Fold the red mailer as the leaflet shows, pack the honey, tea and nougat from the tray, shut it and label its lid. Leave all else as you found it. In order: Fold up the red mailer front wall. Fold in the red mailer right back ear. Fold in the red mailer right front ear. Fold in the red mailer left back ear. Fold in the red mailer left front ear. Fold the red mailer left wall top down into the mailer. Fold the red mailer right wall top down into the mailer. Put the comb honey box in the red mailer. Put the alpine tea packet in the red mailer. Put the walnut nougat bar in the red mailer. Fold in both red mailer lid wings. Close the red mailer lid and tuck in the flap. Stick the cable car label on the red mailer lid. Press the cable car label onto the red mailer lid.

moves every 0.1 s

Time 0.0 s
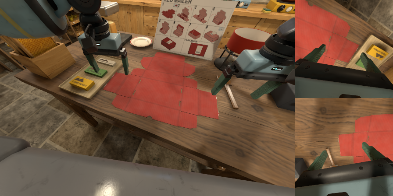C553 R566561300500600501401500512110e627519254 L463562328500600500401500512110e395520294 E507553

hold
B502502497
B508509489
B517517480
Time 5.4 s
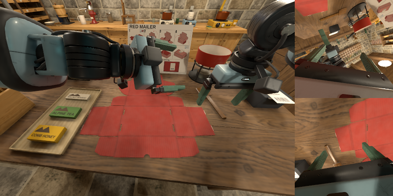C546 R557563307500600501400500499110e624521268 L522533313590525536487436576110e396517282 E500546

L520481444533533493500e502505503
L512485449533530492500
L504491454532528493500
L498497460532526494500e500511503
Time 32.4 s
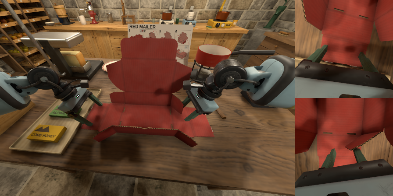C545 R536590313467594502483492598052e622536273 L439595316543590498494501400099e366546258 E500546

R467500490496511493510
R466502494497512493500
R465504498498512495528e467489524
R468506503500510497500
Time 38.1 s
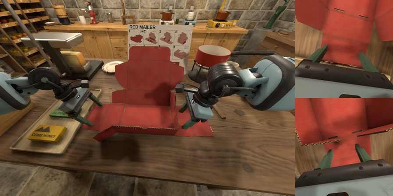C545 R535591308474597504506498600076e620532275 L439595316543590499495501400099e366546258 E500546

R507499504498500507514
R506507504498500505500
R504516503499500504500 L500513500
R502520502 L500503503499500501500
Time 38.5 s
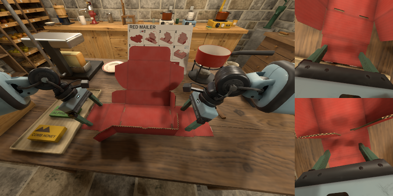C545 R538594309466594502505500600090e624536271 L439595316543590499495501400099e366546258 E500546

R501518502 L500493510501503501500
R500514501 L502491526504509501500
L504493540506514501500
L505496546506517502500
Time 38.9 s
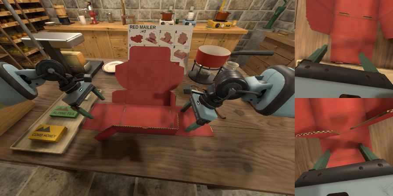C545 R539596310465594502506500600089e625537271 L439592326542591498482506402100e371546266 E500546

L507497544507516502500e527497530
L522499530506512501500e525496525
L534501513504507501497
L527501490502504502500
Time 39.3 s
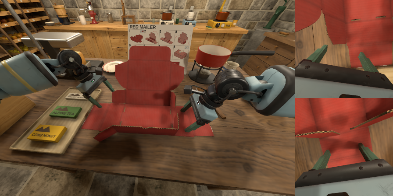C545 R539595309465594502506500600089e625537270 L446591338540592497465513407100e382545277 E500546

L511500472500501502479
L503499467500499502500
L506502468499498502476
L513500474498496502500
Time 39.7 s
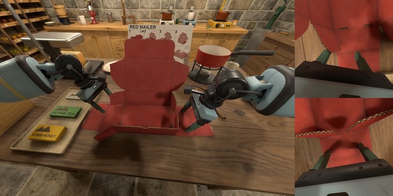C545 R539595310465594502505500600089e625537271 L452591325536593498464512407065e378545273 E500546

L520498479497493503487
L527497483497491505500e511490511
L532499485496489507509
L535501488497488507500
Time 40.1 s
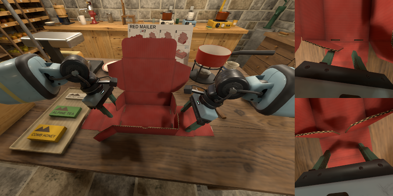C545 R539595310465594502505500600089e625537270 L463590316530595499477506403052e382541277 E500546

L535503492499488506528
L533506496500489504500
L531507502501491502525
L527507508503495500500
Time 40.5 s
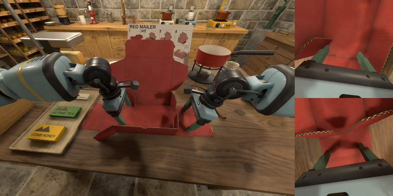C545 R539595309465594502505500600089e625537270 L476591314523597502491504400087e393540285 E500546

L522506512504498499500
L512504510
L503502504500500500480
L496498497497501501500
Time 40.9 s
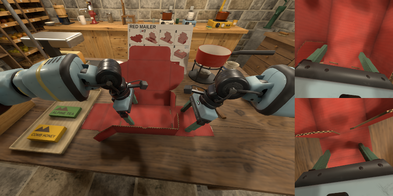C545 R539595309465594502505500600089e625537270 L483593317523597507495508400094e398540288 E500546

L490495491495501501465
L485494489495500501500e488493493
L480494491495500501474
L473494494496500500500
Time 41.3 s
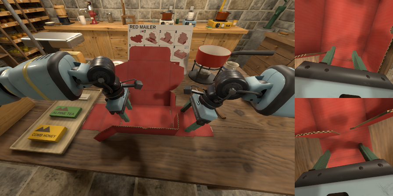C545 R539596310465594502505500600089e625537271 L477590313522598500494501400045e393539285 E500546

L467493497497500498475
L468490498497500499500
L474486497495500501474
L479482492494500503500
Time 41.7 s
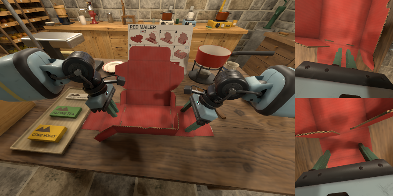C545 R539596310465594502505500600089e625537271 L464585310523597495494496400006e383538278 E500546

L481479485494500505500
L484479471497500507500
Re499505502 L490482459501501508500e490483488
L503488454502501507500e499483496
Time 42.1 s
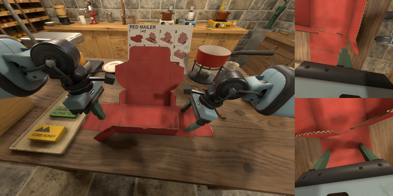C545 R539595309465594502505500600089e625537270 L457576297514599492494492400000e379531273 E500546

L515497457501500507500e510486507
L517514471501501506500e515495513
L511531486501501505500e513507513
L500537500502500504500
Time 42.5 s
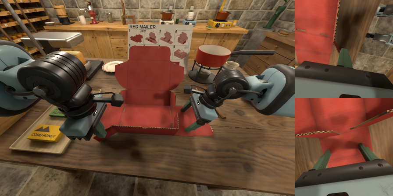C545 R539595310465594502505500600089e625537271 L463581284505600494494494400000e384530278 E500546

L491535510505500503500
L483526520508500500500
L478523529510500498500
L481522538510500494500
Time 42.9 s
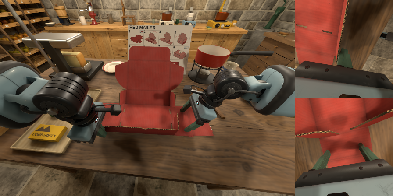C545 R538595310465594502505500600089e625537271 L456592291504600506494506400000e379536274 E500546

L496507540510501488500e483510483
L512499536503501487500e494505495
L522499531496501488500e509506509
L530500524492500494500e524502523
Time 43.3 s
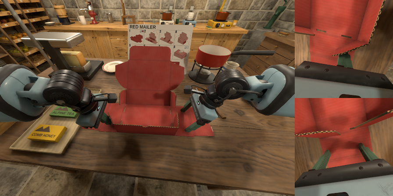C545 R539595309466594502506500600089e625537271 L459593306521597511494513401000e376539272 E500546

L534501514491500501500e533498530
L536502502490500504500e538496530
L536502492490500504500
L531501483490500503500
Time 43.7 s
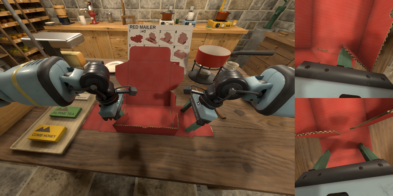C545 R539596310466594502506500600089e625537271 L474594307518598497494498400000e392539284 E500546

L525501479489500502500
L514501486
L504501496498500500500
L500501500
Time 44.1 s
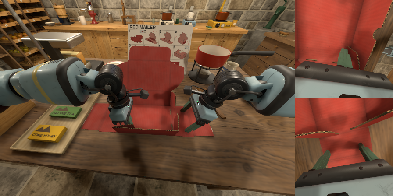C545 R539596310465594502506500600089e625537271 L481594301516598487494488401000e398539288 E500546

hold
hold
hold
L488502515506500502500
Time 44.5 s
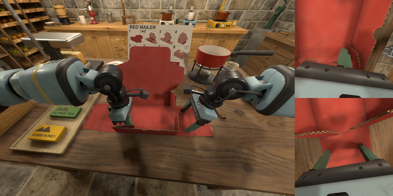C545 R539596310465594502506500600089e625537271 L481594301516598488494489401000e398539288 E500546

R500511501 L474503528512501503500
R499497502 L460501526512502503500
R499480503499497499489 L453499518509505502500
R500467507501486498500 L455494510506517500500e463495473
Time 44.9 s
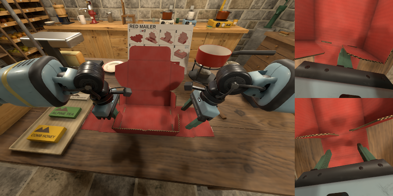C546 R539590310466594500501500600078e625535270 L463594310513599503487505401000e387538280 E500546

R502466511501474496484 L460489504504529497500
R503471515501467495500 L464487501503534496500
R502474517501464495487 L465488501503536496500
R502475518502462495500e475485519 L466490503504536495500
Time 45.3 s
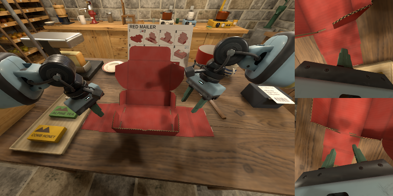C546 R539579315475596489459499591052e617530277 L449589310519598501446511416000e374538268 E500546

R500477518502462496492 L468492505506535494500
R493483519501463497500 L469496507508534494500
R485489520499463499494 L471498508509534493500
R479494522498463500500 L472499510509534493500e488503482
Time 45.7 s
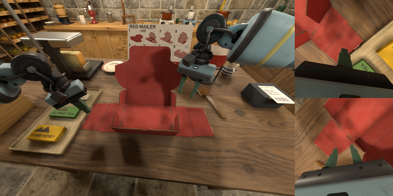C546 R535570325489597478413501549038e603526286 L433586313530595500412528462000e366540258 E500546

R477496522498463501496 L473499509509534493500e490502484
R479497519499468501500 L476499508509530494500
R483498515499475501500 L480500506507524495500
R491500508499485500500 L488500503504514497500
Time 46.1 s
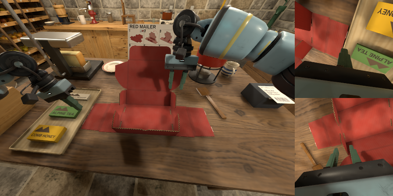C546 R527569332498596472400500507034e585526294 L424585316537593498407537503000e363542253 E500546

hold
hold
hold
hold
hold
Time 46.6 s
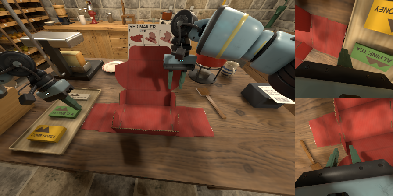C546 R526569332499596472400501506034e583526294 L423585316538593498407538505000e363542253 E500546

hold
R500500499
L500500500500501500500
hold
hold
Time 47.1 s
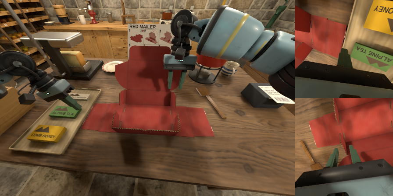C546 R526569332499596472400501506034e584526294 L423585316538593497407538506000e363542253 E500546

R501513498500500500495
R501526495500500500492
R500530493e509512499
R500525494500500501474e508510499
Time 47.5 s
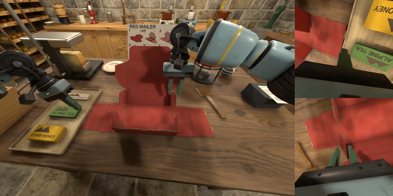C546 R527576330499596472400501506026e586530294 L423585316538593497408538505000e363542253 E500546

R499515496e505506499 L500500500
R500505498500500500500
hold
R500501500501500500500
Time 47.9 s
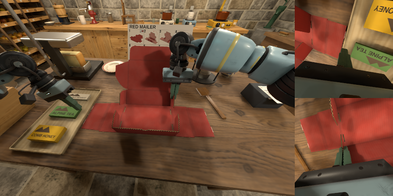C546 R526582329498596473400500506002e587532294 L423586317538593497408538505000e363542253 E500546

R500501498504500500500
R500502495509500499500
R500503492514500499500
R500505490518500498500
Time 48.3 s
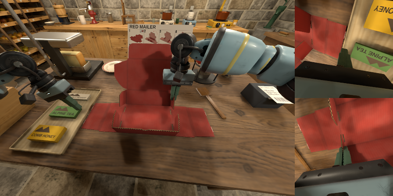C546 R526582327499599486400500506002e592530292 L423586317538593497408538505000e363542253 E500546

R500506490519500498500
R500507490519499498500
R500509490519499498500
R500510490519500498500
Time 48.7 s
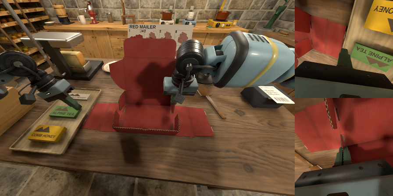C546 R526583323501598518400499506002e600528288 L423585317538593497408538505000e363542253 E500546

R500511490518500498500
R500511490517500498500
R500510492513499498500e499499500
R500509494508499498500
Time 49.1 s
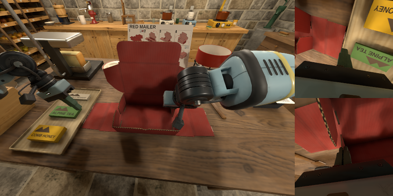C546 R526585319502589546400499506002e602527287 L423585317538593497408538505000e363542253 E500546

R500507496502500499500
hold
hold
R502506499501500502500 L501502502500500501500
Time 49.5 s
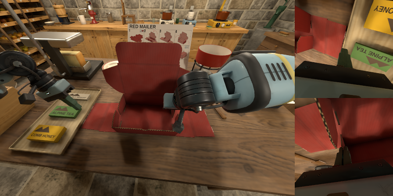C546 R526585319502588548400499506002e602527287 L423585316538593497408538505000e363542253 E500546

R503506498501500506500 L502504504500500502500
R504506498501500509500 L502505503500500502500
R504507498501500510500 L503504501500500502500
R503507498501500510500 L505503500
